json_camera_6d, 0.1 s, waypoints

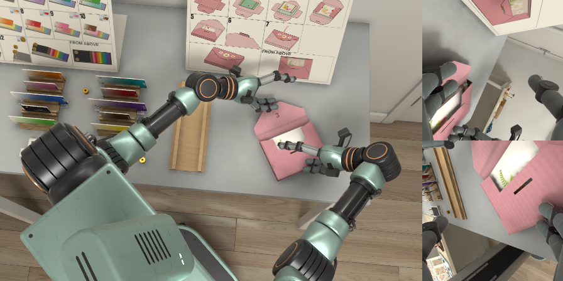R 223 40 1277, -69 -3 72, 64 43 64, 107, tips 0 -63 145, 12 62 147, -12 61 147. L 188 -131 1328, 90 1 44, 37 -57 -74, 85, tips 0 52 146, 12 -50 147, -12 -50 147. Base. Camera 1308, 0 -30 -95
{"right": {"position": [0.223, 0.040, 1.277], "rotation": [0.333, -0.901, 0.277, 0.640, 0.432, 0.636], "gripper": 0.107, "thumb": [0.000, -0.063, 0.145], "index": [0.012, 0.062, 0.147], "middle": [-0.012, 0.061, 0.147]}, "left": {"position": [0.188, -0.131, 1.328], "rotation": [-0.241, -0.823, 0.514, 0.370, -0.567, -0.735], "gripper": 0.085, "thumb": [0.000, 0.052, 0.146], "index": [0.012, -0.050, 0.147], "middle": [-0.012, -0.050, 0.147]}, "base": [0.000, 0.000, 0.000]}

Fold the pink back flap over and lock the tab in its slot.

{"right": {"position": [0.222, 0.042, 1.281], "rotation": [0.333, -0.900, 0.281, 0.629, 0.434, 0.644], "gripper": 0.113, "thumb": [0.000, -0.063, 0.145], "index": [0.012, 0.065, 0.146], "middle": [-0.012, 0.070, 0.144]}, "left": {"position": [0.188, -0.131, 1.335], "rotation": [-0.233, -0.828, 0.510, 0.374, -0.560, -0.739], "gripper": 0.090, "thumb": [0.000, 0.054, 0.146], "index": [0.012, -0.053, 0.147], "middle": [-0.012, -0.053, 0.147]}, "base": [0.000, 0.000, 0.000]}
